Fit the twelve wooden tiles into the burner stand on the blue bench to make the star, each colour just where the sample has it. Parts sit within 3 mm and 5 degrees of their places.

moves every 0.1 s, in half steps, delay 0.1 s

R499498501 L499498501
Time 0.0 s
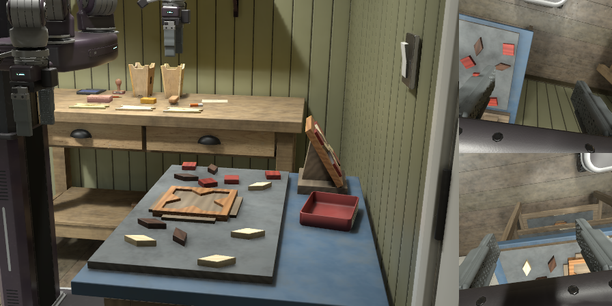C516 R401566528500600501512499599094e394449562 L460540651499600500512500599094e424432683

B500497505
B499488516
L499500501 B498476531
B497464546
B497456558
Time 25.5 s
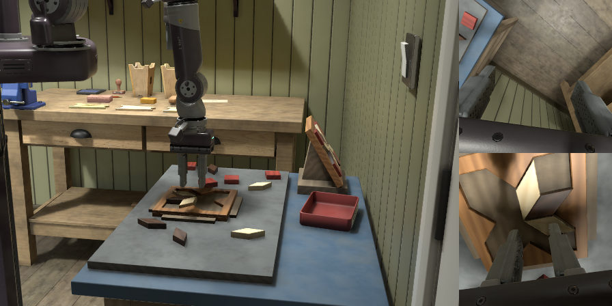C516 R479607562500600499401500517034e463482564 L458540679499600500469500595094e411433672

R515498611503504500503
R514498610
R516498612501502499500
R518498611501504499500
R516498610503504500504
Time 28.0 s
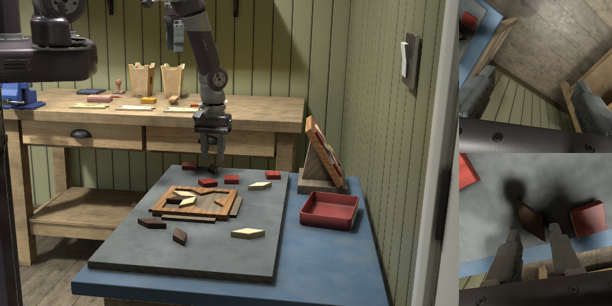C516 R489612624499600500403500524035e463491610 L458540680499600500469500595094e411433672

R499518499
R497508500
hold
hold
R500498500500500500488
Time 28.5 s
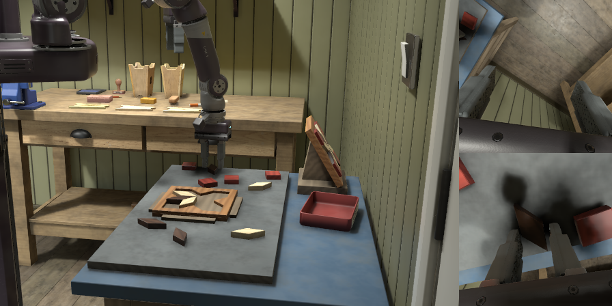C516 R490615624500600500403500524035e463495610 L458540679499600500469500595094e411433672

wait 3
R499500499500500500496
hold
hold
R499488499
R497474494
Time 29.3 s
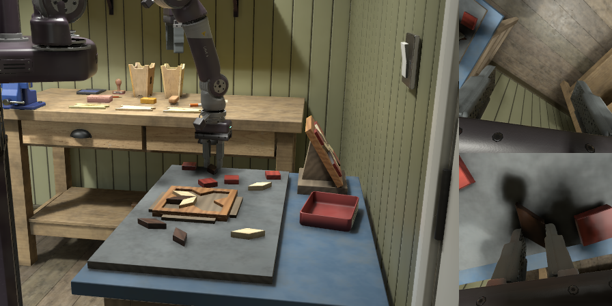C516 R490615624499600500403499524026e463495610 L458540680499600500469500595094e411433672

R493458478
R489452455500498500500
R487466428500496500500
R483486406
R481496399499496499500
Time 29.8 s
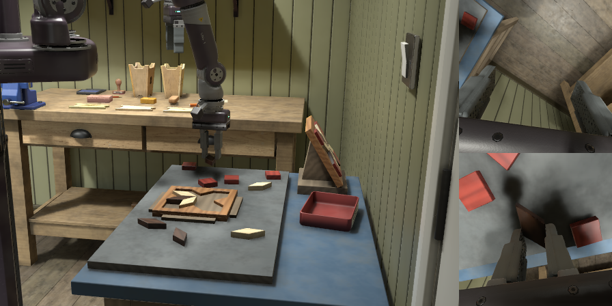C516 R488606615500600501402500522026e463485603 L458540680499600500469500595094e411433672

R481498399
R481498399497496500500
R481500399
R481500399499498501500
R480500403499496501500
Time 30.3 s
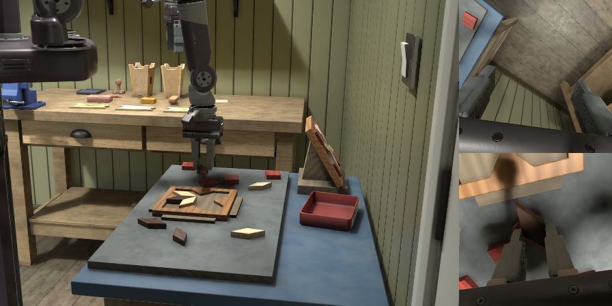C516 R483606587500600501402500519026e465481585 L458540679499600500469500595094e411433672

R483502417499496499500
R486504436499496499500
R491508457
R495510476
hold
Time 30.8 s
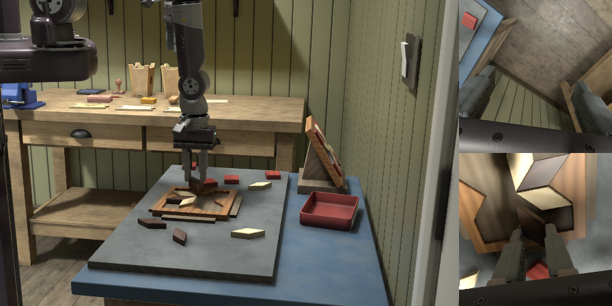C516 R480607568500600501401500516026e464482569 L458540679499600500469500595094e411433672

hold
hold
hold
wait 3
R497498503
hold
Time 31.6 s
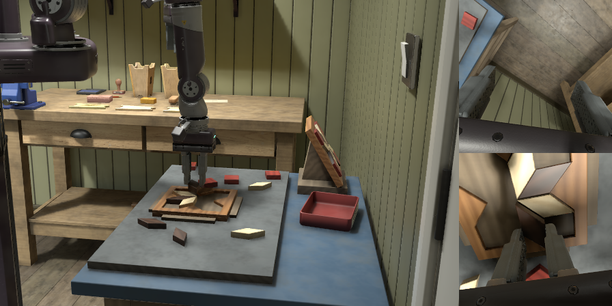C516 R480608566500600500401500516026e464482568 L458540679499600500469500595094e411433672

R497498500
hold
R499502499
R500506500
R500512500
R499516501
